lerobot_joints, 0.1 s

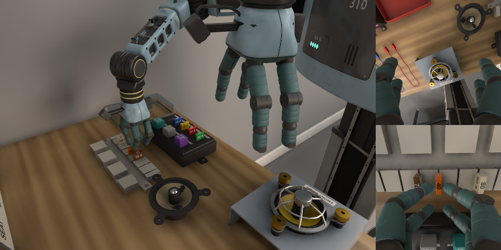R joints 88 35 -112 82 92 -67 113, 524 -185 893, 0 0 -100, 40 -92 0, 13, tips 19 -15 131, 19 15 131, -19 14 131, -19 -15 131. L joints 113 53 -90 121 -69 98 -20, 377 166 1156, 0 0 -100, 0 -100 0, 112, tips 19 66 131, 19 -66 131, -19 -66 131, -19 66 131. Torso joints 763. Base. Camera 536 452 1328, -21 -83 -52, -97 24 1
{"right_j1.pos": 88.4, "right_j2.pos": 34.8, "right_j3.pos": -112.2, "right_j4.pos": 82.0, "right_j5.pos": 92.0, "right_j6.pos": -67.0, "right_j7.pos": 113.3, "right_grip.pos": 12, "right_thumb_x.pos": 18.8, "right_thumb_y.pos": -14.6, "right_thumb_z.pos": 131.0, "right_index_x.pos": 18.6, "right_index_y.pos": 14.6, "right_index_z.pos": 131.0, "right_middle_x.pos": -18.6, "right_middle_y.pos": 14.4, "right_middle_z.pos": 130.9, "right_ring_x.pos": -18.6, "right_ring_y.pos": -14.6, "right_ring_z.pos": 130.9, "left_j1.pos": 112.9, "left_j2.pos": 52.6, "left_j3.pos": -90.3, "left_j4.pos": 120.8, "left_j5.pos": -68.8, "left_j6.pos": 98.1, "left_j7.pos": -20.3, "left_grip.pos": 100, "left_thumb_x.pos": 18.6, "left_thumb_y.pos": 66.1, "left_thumb_z.pos": 131.0, "left_index_x.pos": 18.6, "left_index_y.pos": -66.1, "left_index_z.pos": 131.1, "left_middle_x.pos": -18.6, "left_middle_y.pos": -66.1, "left_middle_z.pos": 131.1, "left_ring_x.pos": -18.6, "left_ring_y.pos": 66.1, "left_ring_z.pos": 131.0, "t1.pos": 762.8, "forward.pos": 0.0, "left.pos": 0.0, "turn_left.pos": 0.0}

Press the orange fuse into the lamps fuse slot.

{"right_j1.pos": 86.8, "right_j2.pos": 34.3, "right_j3.pos": -112.5, "right_j4.pos": 81.0, "right_j5.pos": 90.8, "right_j6.pos": -65.2, "right_j7.pos": 113.4, "right_grip.pos": 11, "right_thumb_x.pos": 18.8, "right_thumb_y.pos": -14.0, "right_thumb_z.pos": 130.3, "right_index_x.pos": 18.6, "right_index_y.pos": 14.7, "right_index_z.pos": 130.9, "right_middle_x.pos": -18.6, "right_middle_y.pos": 14.1, "right_middle_z.pos": 131.1, "right_ring_x.pos": -18.6, "right_ring_y.pos": -14.0, "right_ring_z.pos": 131.3, "left_j1.pos": 112.9, "left_j2.pos": 52.7, "left_j3.pos": -90.3, "left_j4.pos": 120.8, "left_j5.pos": -68.8, "left_j6.pos": 98.1, "left_j7.pos": -20.4, "left_grip.pos": 100, "left_thumb_x.pos": 18.6, "left_thumb_y.pos": 66.1, "left_thumb_z.pos": 131.0, "left_index_x.pos": 18.6, "left_index_y.pos": -66.1, "left_index_z.pos": 131.1, "left_middle_x.pos": -18.6, "left_middle_y.pos": -66.1, "left_middle_z.pos": 131.1, "left_ring_x.pos": -18.6, "left_ring_y.pos": 66.1, "left_ring_z.pos": 131.0, "t1.pos": 762.8, "forward.pos": -0.2, "left.pos": -0.2, "turn_left.pos": 0.0}
